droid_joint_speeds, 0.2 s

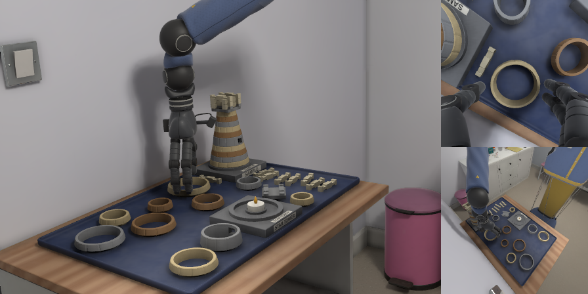R joints 98 20 -124 77 -61 14 30, 900 -141 46, 0 0 -100, -48 88 0, 117, tips 0 -70 177, 15 69 179, -15 69 178. Torso joints 702. Base. Camera -23 945 515, 58 -77 -27, -81 -58 -7

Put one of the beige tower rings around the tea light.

[-0.04, -0.01, 0.00, -0.02, 0.02, -0.03, -0.01, 0.27, 0.000, 0.026, 0.000, 0.000, -0.017, 0.000, 0.000, -0.017, 0.000, 0.000, 0.000, 0.000, 0.00]
